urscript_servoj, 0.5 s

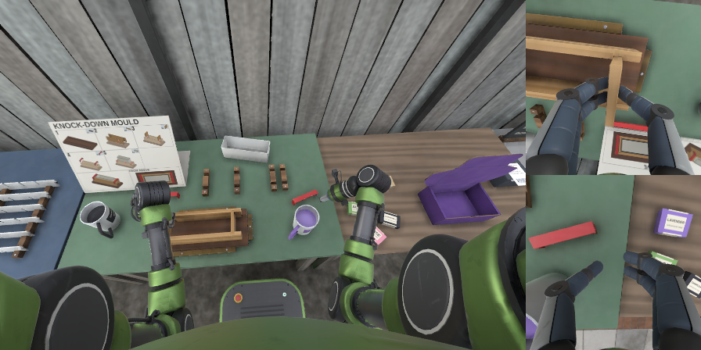R joints 23 -4 109 38 -110 61, 456 -304 907, 28 -6 -96, 18 -98 12, 28, tips 0 -23 146, 12 22 146, -12 22 146. L joints 11 -10 121 -35 -102 -110, 378 328 936, -1 -9 -100, -2 100 -9, 5, tips 0 12 144, 12 -10 147, -12 -11 146. Torso joints 714. Base. Camera 100 -5 1704, 51 -3 -86, -7 -100 0
servoj([0.4038, -0.0686, 1.8959, 0.6550, -1.9158, 1.0710]) # right
rq_move(198) # right
set_thumb([0.000, -0.023, 0.146]) # right
set_index([0.012, 0.022, 0.146]) # right
set_middle([-0.012, 0.022, 0.146]) # right
servoj([0.1868, -0.1760, 2.1068, -0.6169, -1.7781, -1.9164]) # left
rq_move(245) # left
set_thumb([0.000, 0.012, 0.144]) # left
set_index([0.012, -0.010, 0.147]) # left
set_middle([-0.012, -0.011, 0.146]) # left
set_torso([0.714])
set_base([0.000, 0.000, 0.0000])

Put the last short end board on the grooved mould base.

rq_move(197) # right
servoj([0.1866, -0.1993, 1.9892, -0.6049, -1.6618, -1.8333]) # left
rq_move(255) # left
set_thumb([0.000, -0.016, 0.128]) # left
set_index([0.012, 0.018, 0.132]) # left
set_middle([-0.012, 0.014, 0.132]) # left
set_base([0.000, 0.000, -0.0004])
